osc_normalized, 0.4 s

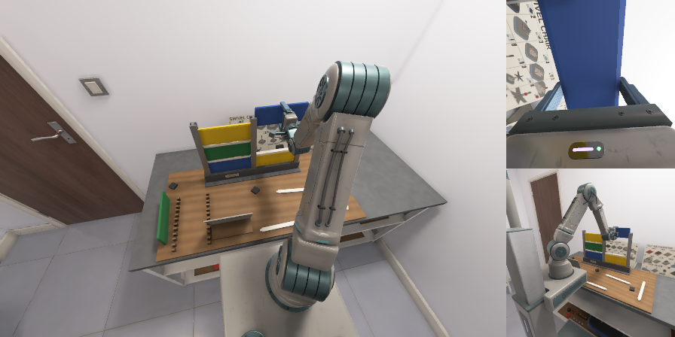R 670 -136 421, 100 0 0, 0 0 100, 94. Base. Head -11 49. Camera 0 135 855, 64 -13 -76, -20 -98 0

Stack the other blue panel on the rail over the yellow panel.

[0.000, 0.000, -0.504, 0.000, 0.000, 0.000, -0.53, 0.000, 0.000, 0.000, 0.000, 0.000]
